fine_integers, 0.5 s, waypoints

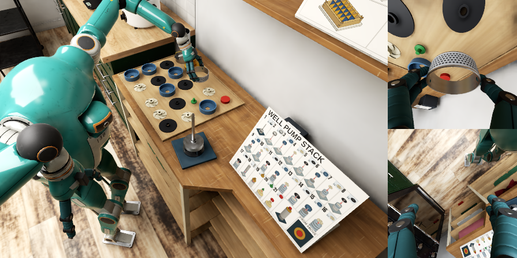R 254 -360 1135, 0 -1 -100, 0 100 -1, 126, tips 0 -75 146, 12 74 147, -12 74 147. L 468 474 926, 43 -11 -89, 27 96 1, 88, tips 0 55 146, 12 -50 147, -12 -50 147. Base. Camera 558 -613 1730, -7 66 -75, 99 10 -1
25385,-35965,113506,43,31411,-101,12610,0,-7488,14559,1152,7363,14674,-1151,7363,14674,46759,47424,92638,3646,26551,-751,8788,0,5511,14559,1151,-5000,14694,-1152,-4974,14674,0,0,0

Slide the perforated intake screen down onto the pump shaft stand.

25385,-35967,113509,43,31408,-97,12610,0,-7487,14559,1152,7360,14675,-1151,7360,14675,46586,29291,101567,6149,26128,-1449,7294,0,4414,14580,1151,-4301,14694,-1151,-3892,14689,-10,8,1
